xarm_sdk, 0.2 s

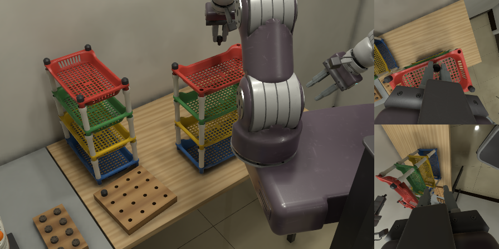R 391 -89 346, 32 50 -80, -78 -34 -53, 35. L 633 140 418, 34 -4 -94, -13 -99 0, 19. Base. Camera -505 431 1037, 76 -12 -64, -17 -98 -2
right.set_servo_cartesian([390.8, -88.9, 345.6, -146.9, 16.0, -56.0])
right.set_gripper_position(312)
left.set_servo_cartesian([632.6, 139.8, 417.8, -179.9, -19.9, -7.4])
left.set_gripper_position(172)
base.move(0.0, 0.0, 0.0)

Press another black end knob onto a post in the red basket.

right.set_servo_cartesian([390.7, -88.9, 345.5, -146.9, 16.0, -56.0])
left.set_servo_cartesian([660.4, 95.3, 406.4, -180.2, -20.2, -10.3])
left.set_gripper_position(0)
base.move(-0.1, 0.1, 0.0)
